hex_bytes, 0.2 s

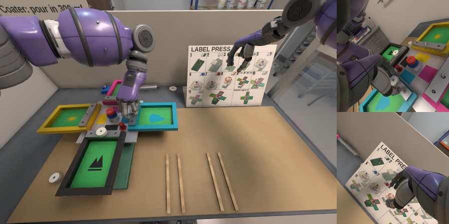R 281 235 454, 0 100 0, -29 0 96, 39, tips 15 20 124, 24 73 125, 6 74 125, -10 40 66. L -130 310 276, 0 100 0, 33 0 94, 37, tips 17 -21 124, 24 -73 125, 6 -73 125, -10 -41 65. Base. Head -3 50. Camera 464, 0 76 65, 100 0 0

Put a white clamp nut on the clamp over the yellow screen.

80080080080080080097180080080080080080080080080080080080081D7E070280180173B92E7F08237FE8007D28007FF7D5801800800800800800800800800
